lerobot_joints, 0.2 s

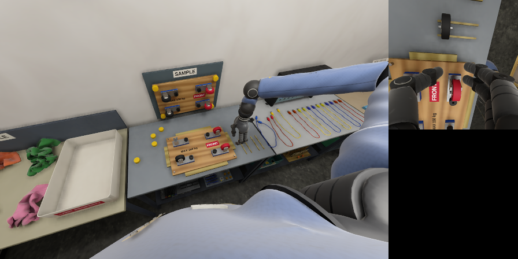R joints 93 64 -118 121 -70 -8 -40, 545 -407 126, -8 0 -100, -99 -8 8, 42, tips 0 -33 176, 15 31 178, -15 32 178. Torso joints 849. Camera 128 -25 858, 60 -13 -79, -22 -98 0
{"j1.pos": 93.1, "j2.pos": 63.8, "j3.pos": -117.9, "j4.pos": 120.8, "j5.pos": -70.3, "j6.pos": -7.8, "j7.pos": -39.6, "grip.pos": 27, "thumb_x.pos": 0.0, "thumb_y.pos": -32.8, "thumb_z.pos": 176.2, "index_x.pos": 15.2, "index_y.pos": 31.3, "index_z.pos": 177.8, "middle_x.pos": -15.2, "middle_y.pos": 31.6, "middle_z.pos": 177.7, "t1.pos": 849.5}

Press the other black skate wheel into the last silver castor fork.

{"j1.pos": 94.8, "j2.pos": 66.1, "j3.pos": -120.6, "j4.pos": 117.2, "j5.pos": -68.7, "j6.pos": -7.4, "j7.pos": -45.5, "grip.pos": 28, "thumb_x.pos": 0.0, "thumb_y.pos": -32.9, "thumb_z.pos": 176.3, "index_x.pos": 15.2, "index_y.pos": 32.0, "index_z.pos": 177.8, "middle_x.pos": -15.2, "middle_y.pos": 31.6, "middle_z.pos": 177.6, "t1.pos": 848.4}
